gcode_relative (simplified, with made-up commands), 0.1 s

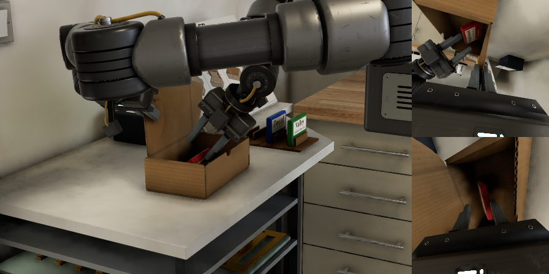R 539 22 982, 64 7 -77, -76 -9 -64, 44. L 600 112 1065, 3 -82 -57, 100 7 -4, 7. Camera -226 1183 1403, 52 -81 -28, -84 -54 -3

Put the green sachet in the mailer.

T1 G91 G1 X-5.4 Y-5.1 Z14.5
T2 G91 G1 X0.0 Y0.0 Z0.0 A0.0 B0.0 C0.0 S0.0
